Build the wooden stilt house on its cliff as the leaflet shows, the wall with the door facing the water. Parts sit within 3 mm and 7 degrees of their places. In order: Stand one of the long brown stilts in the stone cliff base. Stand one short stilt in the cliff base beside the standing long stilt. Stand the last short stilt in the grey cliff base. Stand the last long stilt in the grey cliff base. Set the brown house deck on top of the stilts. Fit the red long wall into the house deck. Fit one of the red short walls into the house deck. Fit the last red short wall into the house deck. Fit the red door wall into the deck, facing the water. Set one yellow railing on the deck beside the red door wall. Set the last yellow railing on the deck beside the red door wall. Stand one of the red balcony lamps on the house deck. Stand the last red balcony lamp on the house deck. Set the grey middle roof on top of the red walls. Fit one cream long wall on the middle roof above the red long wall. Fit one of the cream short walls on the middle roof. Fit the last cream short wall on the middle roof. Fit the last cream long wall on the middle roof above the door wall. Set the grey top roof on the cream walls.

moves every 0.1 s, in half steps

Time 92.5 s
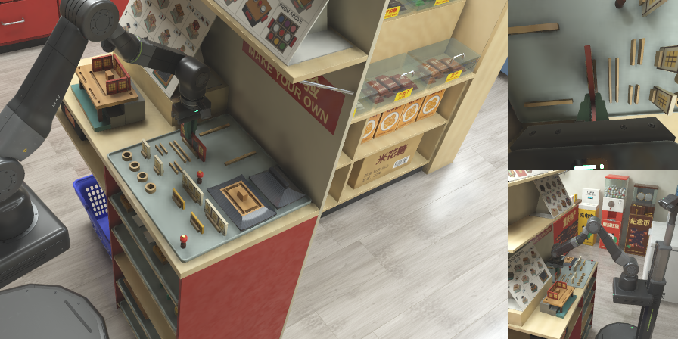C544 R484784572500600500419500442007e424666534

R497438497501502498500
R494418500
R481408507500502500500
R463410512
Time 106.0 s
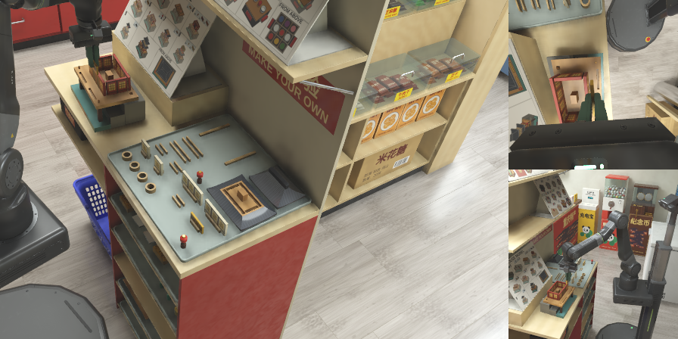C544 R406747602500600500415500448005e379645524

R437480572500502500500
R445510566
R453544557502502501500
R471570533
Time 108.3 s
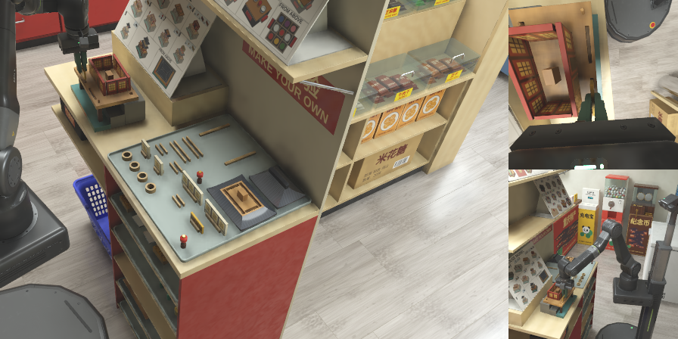C544 R394766617500600500414500450005e375655542

R501514496
R501512496
R500512497
R500512497
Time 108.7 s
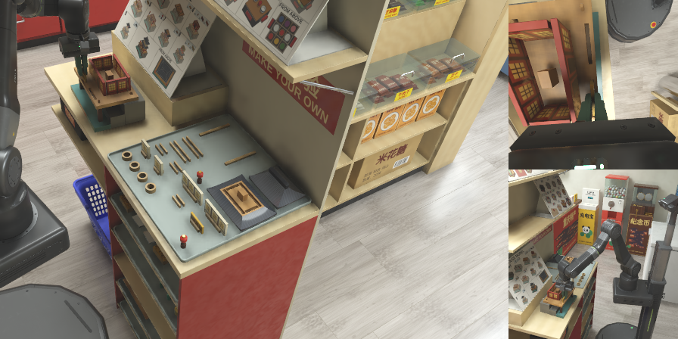C544 R394769616500600500414500450005e375656544

R500508497
hold
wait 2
R500500497500500500510
R500500497500500500509
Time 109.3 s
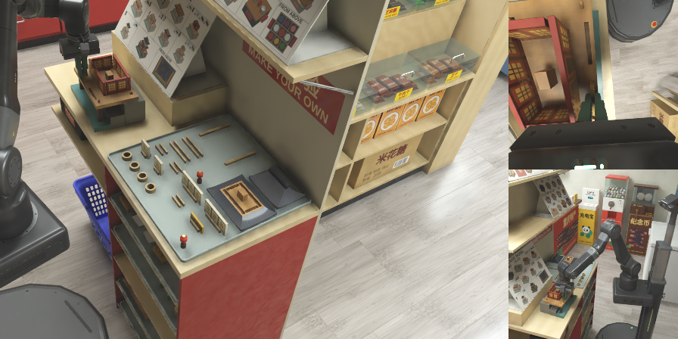C544 R394770616500600500414500450005e375657544

hold
hold
R500496497500500500516
R500480497
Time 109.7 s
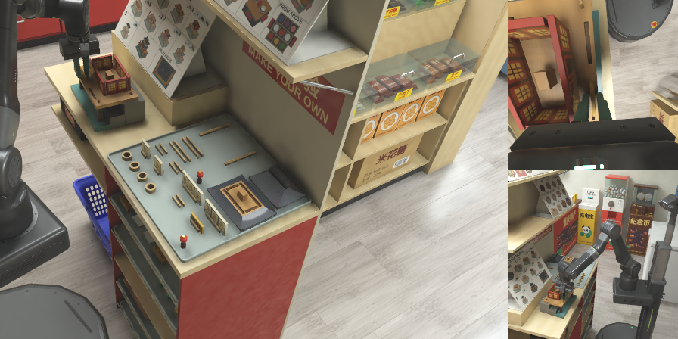C544 R394770616500600500414500450014e375657544

R501460496
R504434493
R510418485
R529426461500498500500
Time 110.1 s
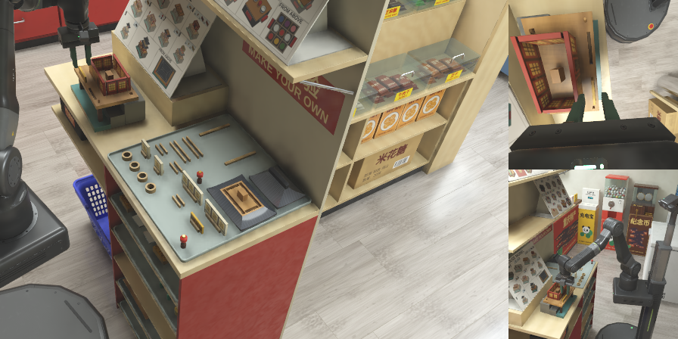C544 R395757615500600500414500450031e375652537

R548448439
R560478425500498500500
R564504418500498500500
R565516416500498500500
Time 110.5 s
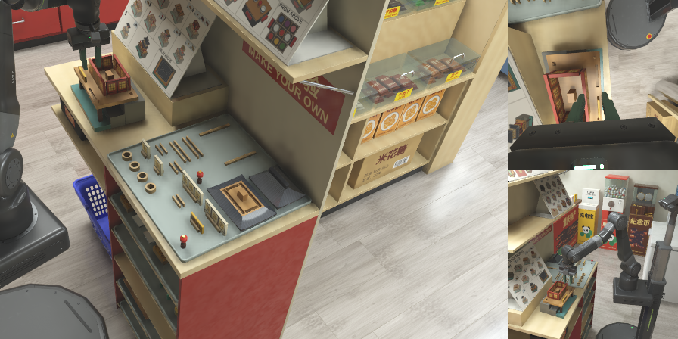C544 R407752600500600500414500448031e379646525

R565516416500498500500
R567516415
R567516415498498499500
R565516416
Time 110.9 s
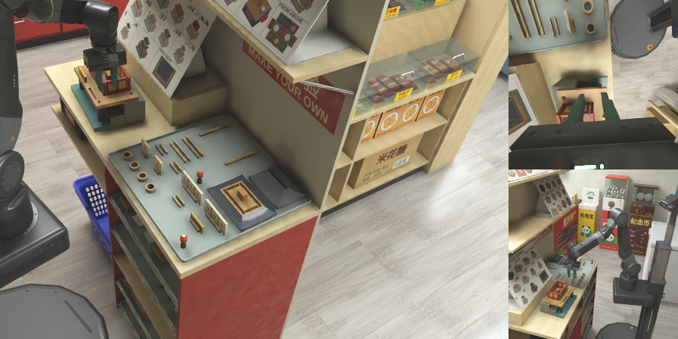C544 R422756582500600500415500447031e384643517

R564518418
R565518416500498500500
R565516416
R565516416498498499500
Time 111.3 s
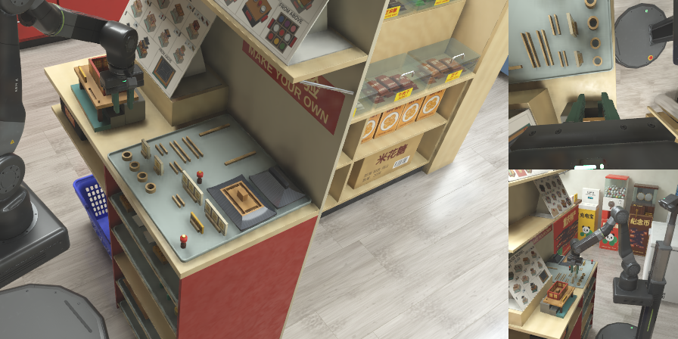C544 R437760563499600501416500446031e389641511

R565516416
R564518418
R564518418500498500500
R567518418
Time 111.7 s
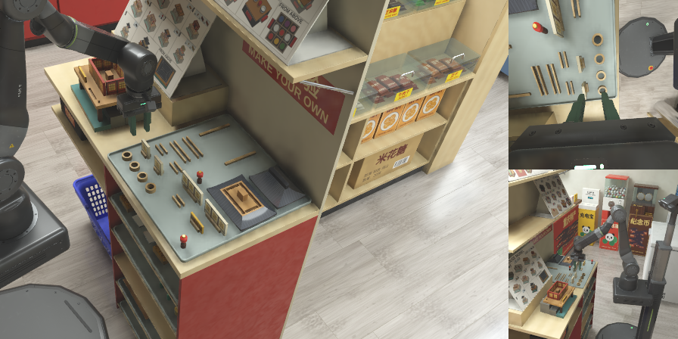C544 R451764545499600501417500445031e396642507

R567516418498498499500
R564516418
R564516418500498497500
R567518418
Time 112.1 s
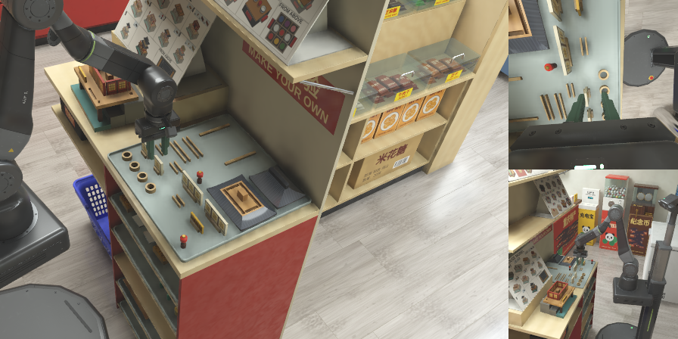C544 R466768527500600501417500444031e405643503

R567518418498498499500
R564518418
R564516418498498499500
R566516419
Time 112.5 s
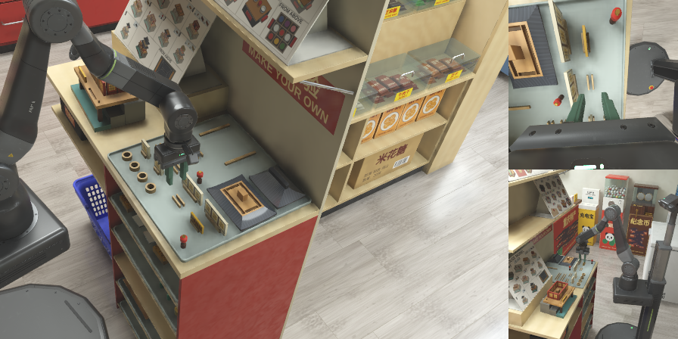C544 R481772508500600500418500443031e417647499

R564518421
R557522425500498500500
R550526434
R530532460
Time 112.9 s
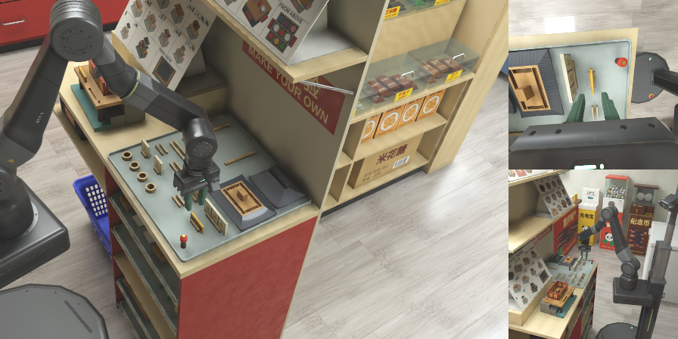C544 R494777492499600501419500442031e429653493

R510534485
R498520499
R497504500498500499500
hold
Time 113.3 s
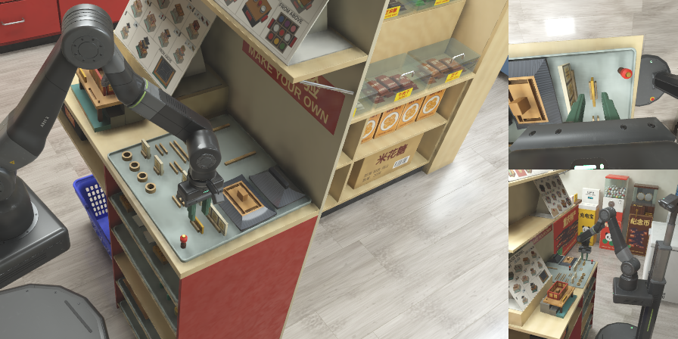C544 R496782490500600500419500442031e433655493

hold
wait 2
R496498502
R495500503
hold
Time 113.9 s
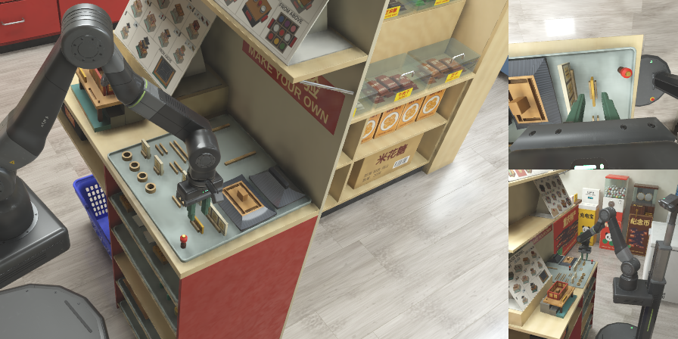C544 R495782490500600500419500442031e433655493

hold
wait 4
R496514502
R497530503
R499536502
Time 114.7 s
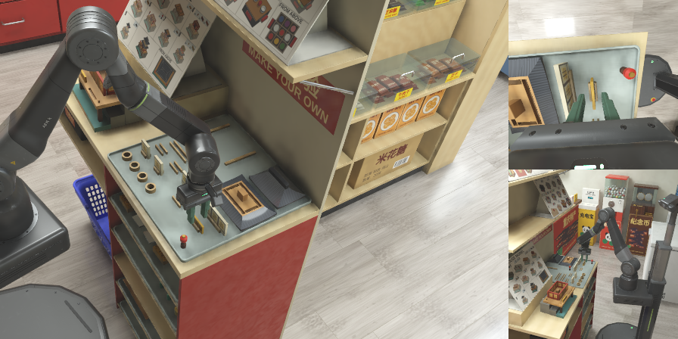C544 R495787491500600500419500442031e435657494

R497532500
R496518499
R497504500
hold
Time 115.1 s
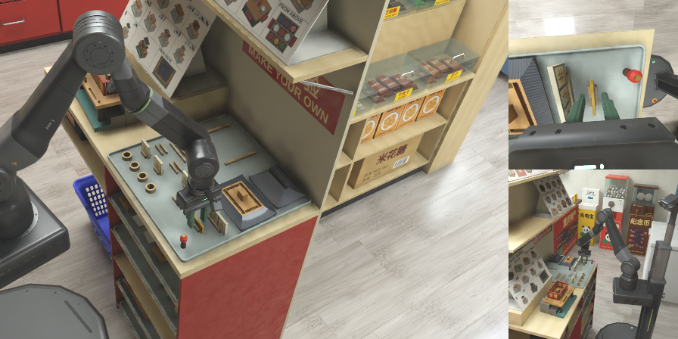C544 R495790491500600500419500442031e438659494

R497498500500502500470
hold
hold
hold
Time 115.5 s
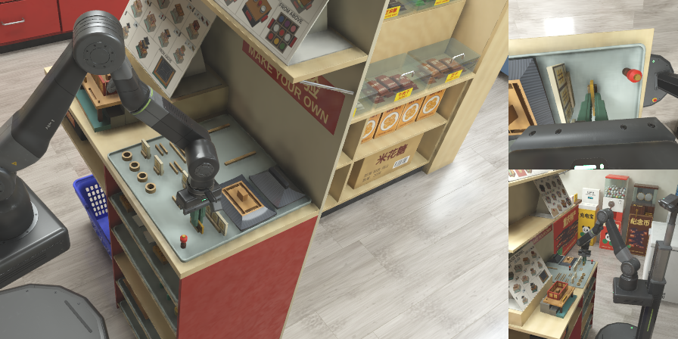C544 R495790491500600500418500442005e438659494

hold
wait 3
R497482500
R493464505
R477454523
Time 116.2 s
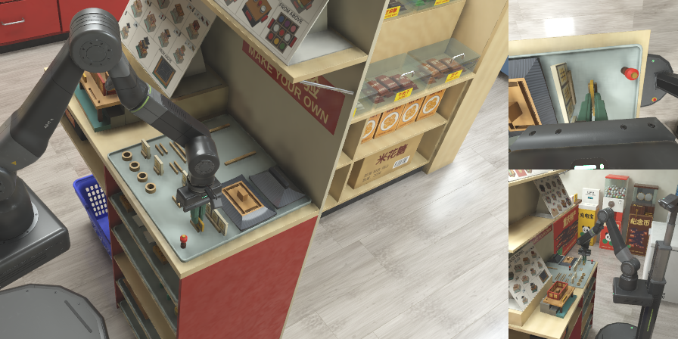C544 R495787491500600500418500442005e435657494

R459456544
R445464563
R435472574500502500500
R433476577
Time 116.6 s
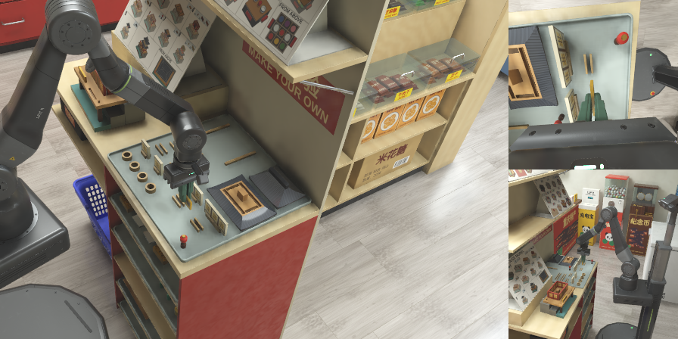C544 R484779504500600500418500443005e423650499

R433478577501502498500
R433478577
R433478577502502501500
R433478577
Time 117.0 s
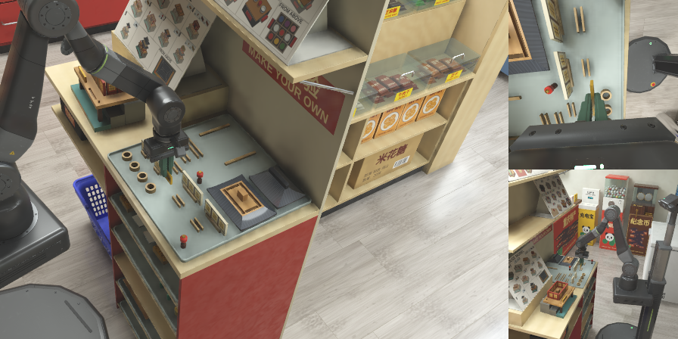C544 R469774521501600500417500444005e411645504

R434478578502502501500
R433478577
R433478577502502501500
R434478575
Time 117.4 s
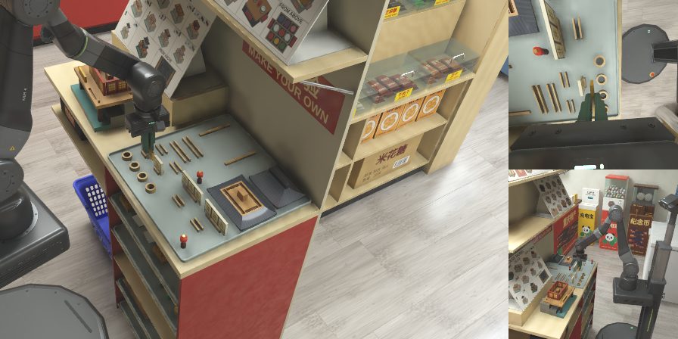C544 R455769538500600500416500445005e400643507

R434478575500502500500
R433478577
R434478578502502501500
R436478576
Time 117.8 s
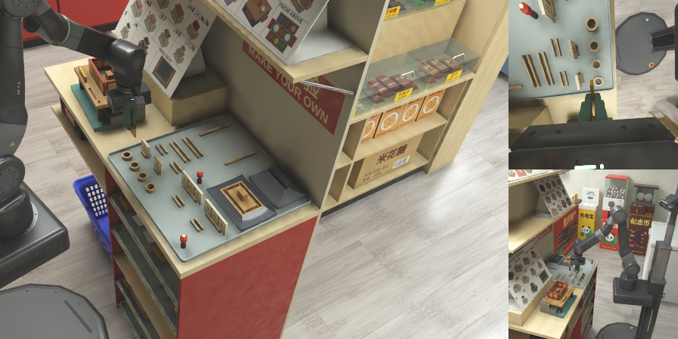C544 R440765555501600500416500446005e391642510

R436478576502502501500
R434478575
R434480575502502501500
R436478576
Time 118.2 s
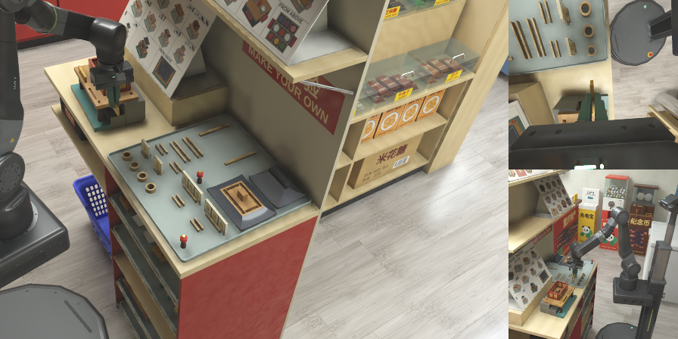C544 R425760573500600500415500448005e385642514

R436478576500502500500
R434480575
R435486574502502501500
R445510563
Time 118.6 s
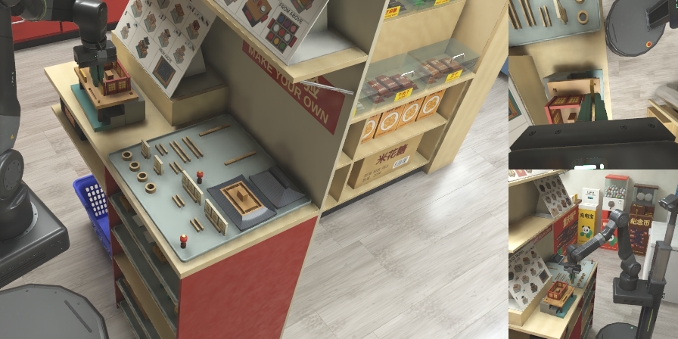C544 R411756590500600500414500449005e380644521

R458536548502502501500
R478544526
R493536508
R500520497
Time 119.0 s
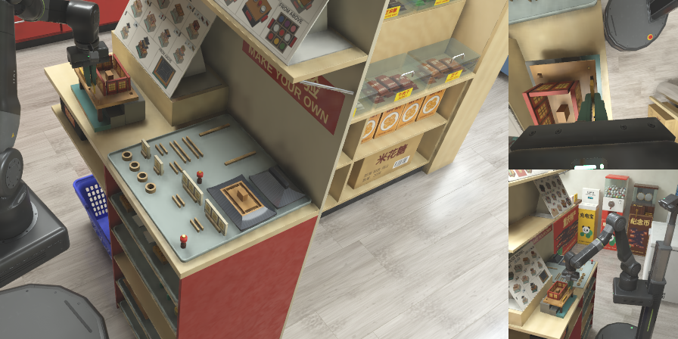C544 R405764597500600500414500450005e379648529

hold
hold
hold
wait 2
R504498495
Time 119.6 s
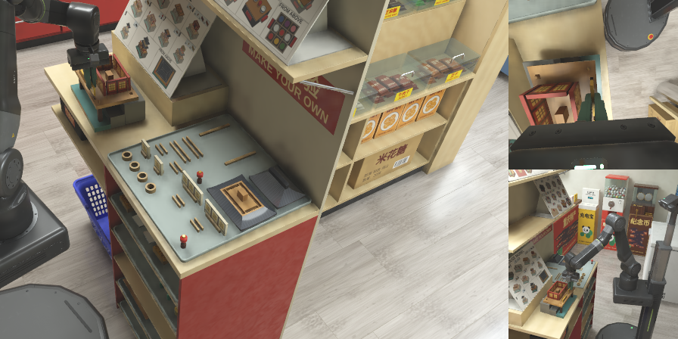C544 R405765597500600500414500450005e379648530

hold
hold
hold
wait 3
R500506497
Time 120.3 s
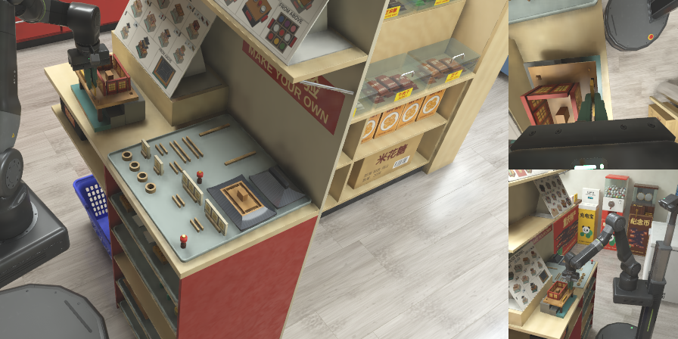C544 R405765597500600500414500450005e379648530

R500514497
R500516497
R500512497
R500512497
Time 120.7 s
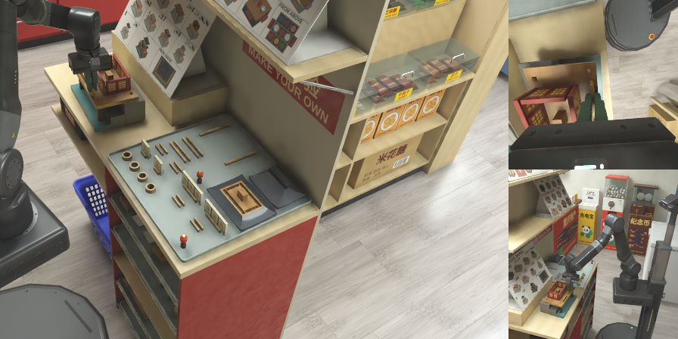C544 R405769597500600500414500450005e380649531

R500512497
R500508497
hold
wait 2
R500500497500502500510
